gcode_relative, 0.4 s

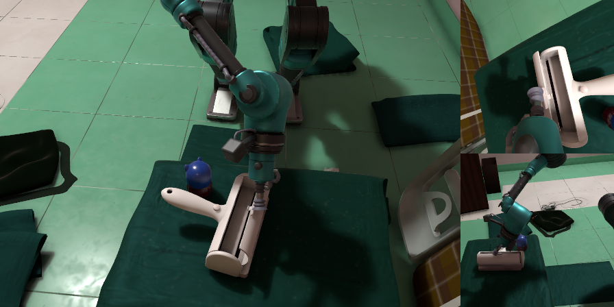R 684 27 313, 60 0 -80, -17 -98 -13, 40. Camera 1098 19 844, -71 -6 -70, -10 100 1

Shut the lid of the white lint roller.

G91 G1 X-4.9 Y-24.8 Z-9.8
